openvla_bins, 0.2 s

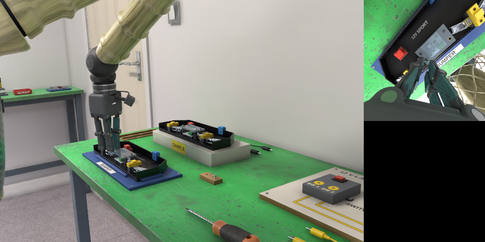R -207 64 1065, 3 97 23, -48 22 -85, 13. Camera 350, -4 -97 -22

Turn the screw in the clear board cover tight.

127 129 126 125 94 121 50
